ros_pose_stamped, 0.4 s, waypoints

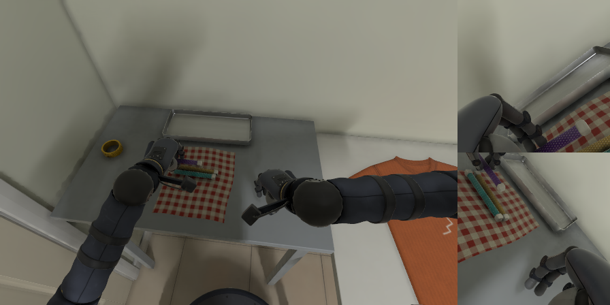R 373 -106 63, 0 0 -100, 97 24 0, 34, tips 15 22 125, 23 71 125, 6 72 126, -10 40 66, -21 39 59. L 514 129 58, 38 -8 -92, -91 14 -39, 8, tips 15 -33 125, 23 -56 126, 6 -57 125, -10 -43 56, -22 -42 51. Base. Camera 125 -3 583, 62 -2 -79, -4 -100 0
right_pose: {position: {x: 0.3728, y: -0.1060, z: 0.0625}, orientation: {x: -0.616, y: -0.788, z: -0.001, w: 0.001}}
right_gripper: {position: 0.0340}
right_thumb: {thumb_x: 0.0151, thumb_y: 0.0223, thumb_z: 0.1246}
right_index: {index_x: 0.0234, index_y: 0.0710, index_z: 0.1252}
right_middle: {middle_x: 0.0060, middle_y: 0.0716, middle_z: 0.1258}
right_ring: {ring_x: -0.0097, ring_y: 0.0398, ring_z: 0.0663}
right_little: {little_x: -0.0212, little_y: 0.0387, little_z: 0.0594}
left_pose: {position: {x: 0.5144, y: 0.1295, z: 0.0580}, orientation: {x: -0.638, y: 0.743, z: -0.158, w: 0.123}}
left_gripper: {position: 0.0085}
left_thumb: {thumb_x: 0.0149, thumb_y: -0.0331, thumb_z: 0.1245}
left_index: {index_x: 0.0235, index_y: -0.0563, index_z: 0.1255}
left_middle: {middle_x: 0.0063, middle_y: -0.0569, middle_z: 0.1249}
left_ring: {ring_x: -0.0097, ring_y: -0.0433, ring_z: 0.0556}
left_little: {little_x: -0.0220, little_y: -0.0416, little_z: 0.0507}
base: {forward: 0.0000, left: 0.0000, turn_left: 0.000}

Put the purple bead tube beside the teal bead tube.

right_pose: {position: {x: 0.3728, y: -0.1061, z: 0.0625}, orientation: {x: -0.616, y: -0.788, z: -0.001, w: 0.001}}
right_gripper: {position: 0.0343}
right_thumb: {thumb_x: 0.0152, thumb_y: 0.0218, thumb_z: 0.1246}
right_index: {index_x: 0.0242, index_y: 0.0712, index_z: 0.1252}
right_little: {little_x: -0.0208, little_y: 0.0388, little_z: 0.0588}
left_pose: {position: {x: 0.4728, y: 0.0960, z: 0.0281}, orientation: {x: -0.637, y: 0.733, z: -0.189, w: 0.146}}
left_gripper: {position: 0.0000}
left_thumb: {thumb_x: 0.0169, thumb_y: -0.0486, thumb_z: 0.1196}
left_index: {index_x: 0.0221, index_y: -0.0489, index_z: 0.1229}
left_middle: {middle_x: 0.0059, middle_y: -0.0510, middle_z: 0.1221}
left_ring: {ring_x: -0.0098, ring_y: -0.0436, ring_z: 0.0555}
left_little: {little_x: -0.0216, little_y: -0.0416, little_z: 0.0507}
